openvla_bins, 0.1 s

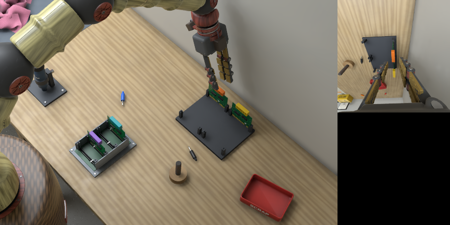R 154 -100 1684, 23 73 64, 73 -57 38, 36. Camera 1483, 1 -55 -83

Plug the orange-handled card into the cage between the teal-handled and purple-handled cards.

128 129 130 128 128 128 69
